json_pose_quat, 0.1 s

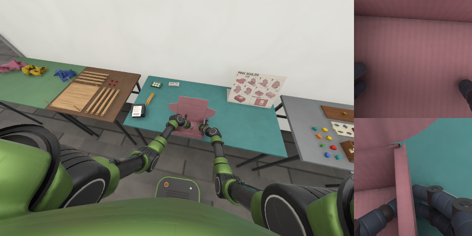R 628 -155 829, 68 -9 -73, -11 -99 2, 3, tips 0 -14 142, 12 5 145, -12 6 145. L 590 7 822, 31 0 -95, -8 -100 -3, 108, tips 0 63 146, 12 -62 147, -12 -62 147. Base. Camera 101 9 1748, 52 7 -85, 14 -99 0
{"right": {"position": [0.628, -0.155, 0.829], "rotation": [0.027, 0.929, -0.049, 0.367], "gripper": 0.003, "thumb": [0.000, -0.014, 0.142], "index": [0.012, 0.005, 0.145], "middle": [-0.012, 0.006, 0.145]}, "left": {"position": [0.590, 0.007, 0.822], "rotation": [0.008, -0.987, 0.042, -0.157], "gripper": 0.108, "thumb": [0.000, 0.063, 0.146], "index": [0.012, -0.062, 0.147], "middle": [-0.012, -0.062, 0.147]}, "base": [0.000, 0.000, 0.000]}

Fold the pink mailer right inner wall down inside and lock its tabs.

{"right": {"position": [0.638, -0.155, 0.828], "rotation": [0.025, 0.920, -0.042, 0.389], "gripper": 0.000, "thumb": [0.000, 0.007, 0.131], "index": [0.012, -0.016, 0.134], "middle": [-0.012, -0.016, 0.133]}, "left": {"position": [0.596, 0.006, 0.812], "rotation": [0.008, -0.987, 0.037, -0.157], "middle": [-0.012, -0.062, 0.146]}}
